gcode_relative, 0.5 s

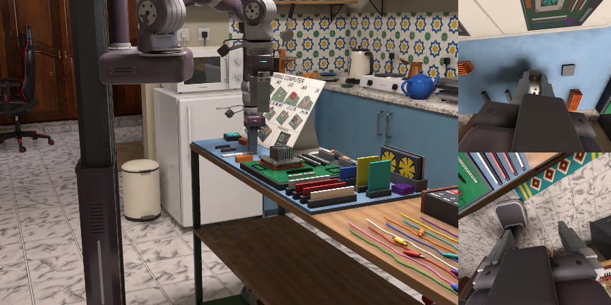R 292 -378 296, 0 0 -100, 0 -100 0, 94. L 382 257 37, 0 0 -100, 0 -100 0, 24. Base. Camera 39 -1748 512, 12 96 -24, 99 -13 -1

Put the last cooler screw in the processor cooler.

T2 G91 G1 X-0.3 Y-0.9 Z-0.1 A0.0 B0.2 C0.0 S0.0
